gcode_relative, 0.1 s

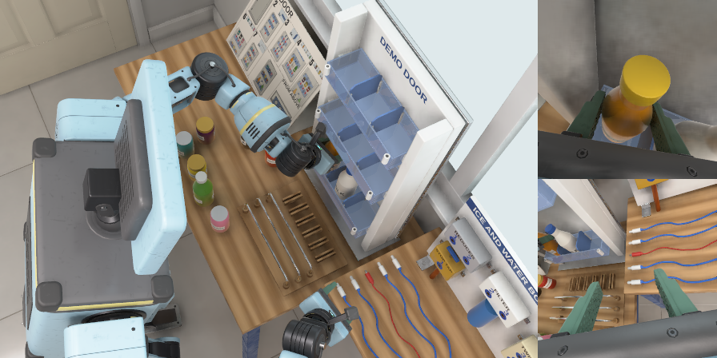R 533 -175 307, 58 47 -66, 47 -86 -21, 65. L 637 278 175, 68 37 -63, 47 -88 0, 54. Base. Camera 253 -499 1712, 11 42 -90, 98 -18 4

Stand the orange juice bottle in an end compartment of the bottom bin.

T2 G91 G1 X-0.3 Y0.1 Z-2.5 A0.0 B0.0 C3.9 S44.4
